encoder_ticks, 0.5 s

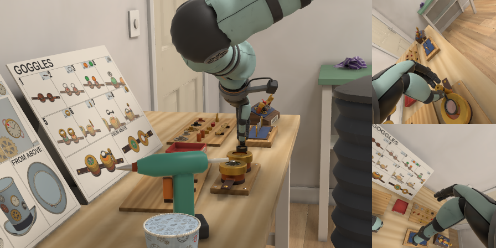R joints 123 43 -92 116 -124 89 -104, 405 1 406, 0 0 -100, 100 0 0, 81, tips 13 -10 103, 18 89 104, 3 90 105. L joints 47 48 -74 111 61 -49 29, 374 66 78, -1 0 -100, -46 89 1, 14, tips 13 -26 105, 20 -54 105, 5 -53 105. Torso joints 363. Camera -214 1082 374, 57 -79 -22, -81 -58 -3
3448,2540,998,3372,635,3058,859,81,13,-10,103,18,89,104,3,90,105,2587,2590,1208,3306,2739,1486,2374,14,13,-26,105,20,-54,105,5,-53,105,363

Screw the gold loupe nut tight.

3447,2539,998,3372,634,3058,860,81,13,-10,103,18,89,104,3,90,105,2577,2588,1216,3313,2713,1475,2410,0,13,-36,102,20,-49,104,5,-47,104,363
